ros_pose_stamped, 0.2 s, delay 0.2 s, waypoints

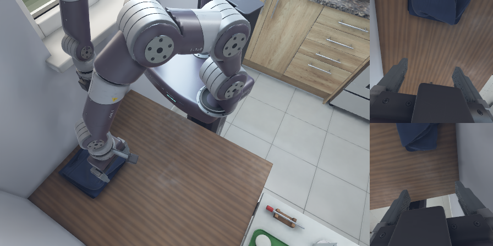R 315 -130 321, 0 0 -100, 26 -96 0, 94. L 419 108 283, 0 0 -100, -95 -32 0, 94. Base. Camera 416 420 957, -35 -37 -86, -76 65 3
right_pose: {position: {x: 0.3154, y: -0.1304, z: 0.3208}, orientation: {x: 0.991, y: 0.133, z: -0.002, w: 0.001}}
right_gripper: {position: 0.0940}
left_pose: {position: {x: 0.4193, y: 0.1078, z: 0.2826}, orientation: {x: 0.814, y: -0.581, z: 0.001, w: 0.000}}
left_gripper: {position: 0.0940}
base: {forward: 0.0000, left: 0.0000, turn_left: 0.000}

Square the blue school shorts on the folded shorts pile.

finished: true
